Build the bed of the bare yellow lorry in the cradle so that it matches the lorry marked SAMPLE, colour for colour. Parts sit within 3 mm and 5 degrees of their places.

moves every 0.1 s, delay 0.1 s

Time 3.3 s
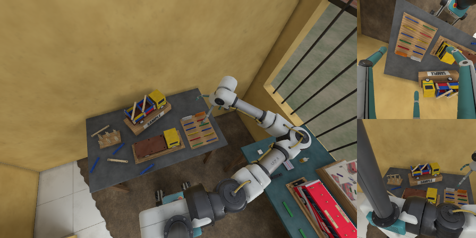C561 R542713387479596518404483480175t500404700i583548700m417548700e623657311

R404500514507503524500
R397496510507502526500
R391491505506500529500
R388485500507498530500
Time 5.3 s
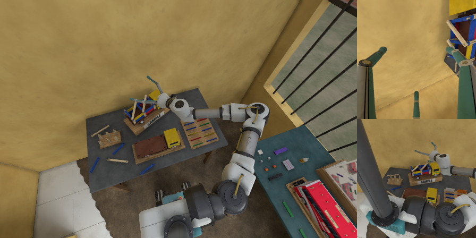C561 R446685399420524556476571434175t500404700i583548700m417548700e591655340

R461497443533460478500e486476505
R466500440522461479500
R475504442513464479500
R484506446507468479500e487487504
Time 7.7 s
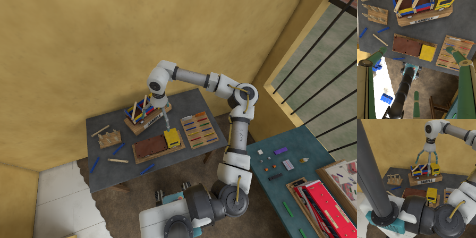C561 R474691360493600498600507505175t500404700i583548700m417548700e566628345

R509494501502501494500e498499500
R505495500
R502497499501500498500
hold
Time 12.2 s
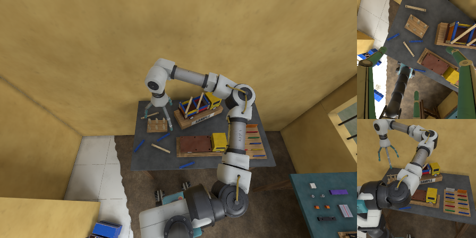C561 R478689360500600500600500503175t500404700i583548700m417548700e564631346

R499528498e500537504
R499525499e500534503
R499526499e500535504
R499524499e500532503
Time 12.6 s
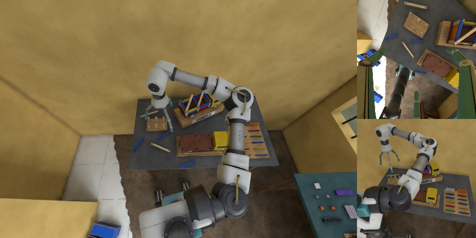C561 R478691359500600500600500503175t500404700i583548700m417548700e564635346

R499525498e500533504
R499523499e501530503
R499524498e500532504
R499525499e500533504
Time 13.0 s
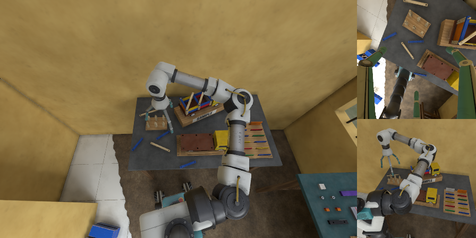C561 R479691357500600500600500503175t500404700i583548700m417548700e564637345

R499526499e500535505
R499526499e500535505
R499528498e500538506
R499527498e500538507
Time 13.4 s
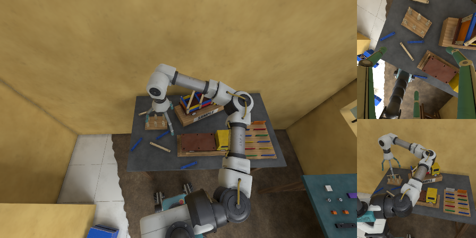C561 R480691354500600500600500503175t500404700i583548700m417548700e565639343

R499525498e500537507
R500520499e499535507
R500514498e499528506
Re499518504
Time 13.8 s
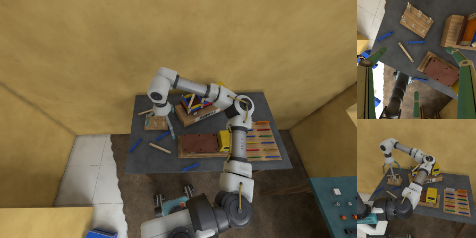C561 R481690348500600500600500503175t500404700i583548700m417548700e566641340

hold
hold
R499499498
hold
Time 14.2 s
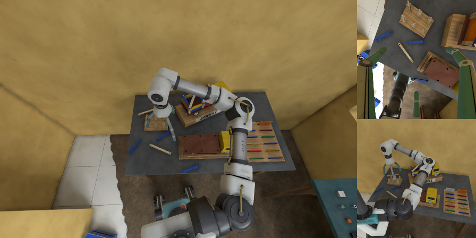C561 R482688345500600500600500503175t500404700i583548700m417548700e566642338

hold
R498502501t500505500i496498500m504498500
R498504503t500511500i491495500m509495500e503497499
R496510509t500512500i490494500m510494500e501495499
R495515514t500511500i491494500m510494500e503492498
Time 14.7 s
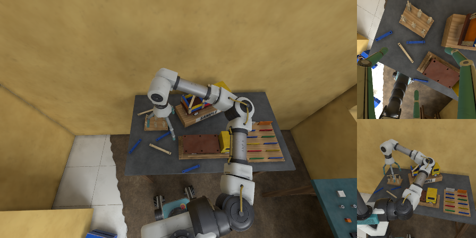C561 R482689346500600500600500503168t500410700i578545700m422545700e566642339

R493522520t500511500i490494500m510494500e501496499
R492527525t500511500i490495500m510495500e496501501
R491531529t500511500i490495500m510495500
R490533531t500511500i490495500m510494500
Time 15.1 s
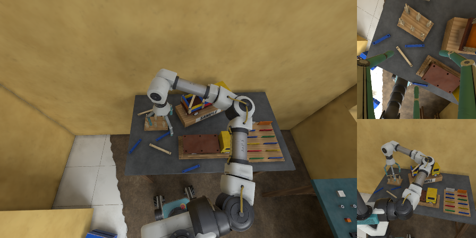C561 R480696352500600500600500503137t500426700i565537700m435537700e566640338

R490534532t500511500i491494500m509494500
R491534531t500511500i491494500m510494500
R491534529t500511500i490494500m510494500
R491534528t500511500i490494500m510494500
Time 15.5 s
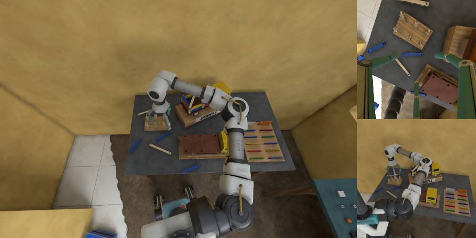C561 R477708363500600499600500504108t500440700i553530700m448530700e562645340

R492532524t500512500i490494500m510494500
R493529520t500512500i490494500m510494500
R495525514t500512500i490494500m510494500
R497520508t500512500i489494500m511494500
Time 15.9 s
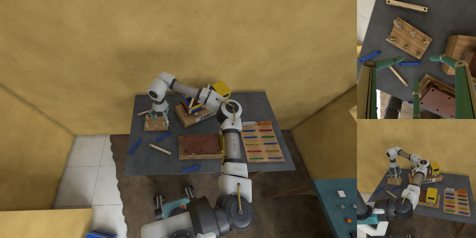C561 R474719372500600499600500503078t500456700i540523700m461523700e557651341

R498515504t500512500i489494500m511494500
R499510501t500513500i489494500m511494500
Rt500506500i489494500m511494500
Rt500506500i495497500m505497500
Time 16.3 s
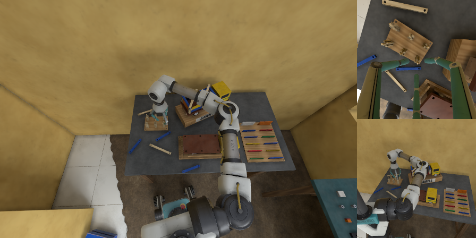C561 R474725375500600500600500503046t500472700i526515700m474515700e556654341

Rt500501500
Rt500508498i493496498m507496498
Rt500502500i498499500m502499500
Rt500505499i494496498m506496498
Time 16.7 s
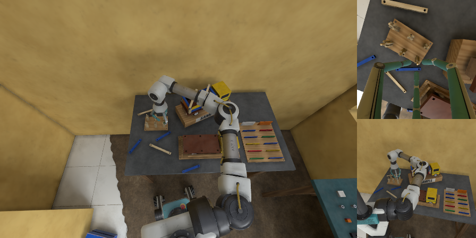C561 R474726375500600500600500503032t500478699i520511699m481511699e556654341

R499501498t500498501i502501501m498501501
R499505499
R499513499
R500522499
